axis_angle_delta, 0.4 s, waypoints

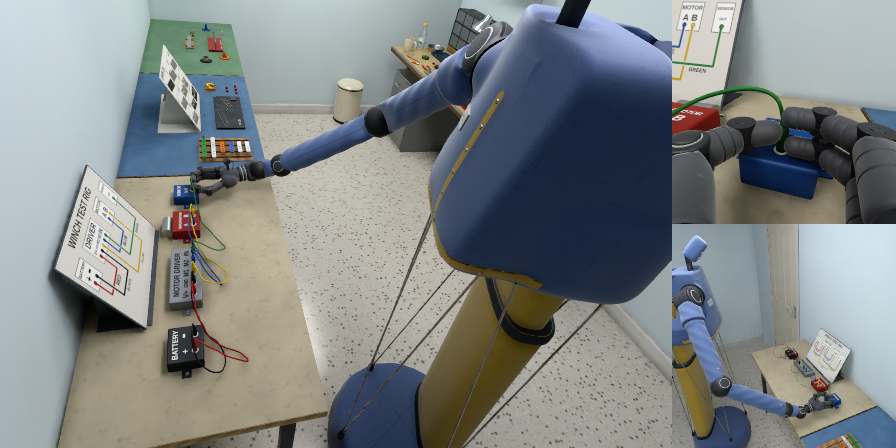R 943 -428 66, 84 54 -7, 54 -84 0, 0, tips 0 -13 159, 15 7 161, -15 11 161. Base. Camera 407 807 1017, -1 -77 -64, -99 -9 13

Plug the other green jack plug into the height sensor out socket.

position: -0.1 0.0 -0.2; rotation: -0.39 0.91 -0.17 0.4; gripper: 0.9; thumb: 0.0 -0.5 0.0; index: 0.0 1.0 0.0; middle: 0.0 0.6 -0.1
base: 0.0 0.0 0.0
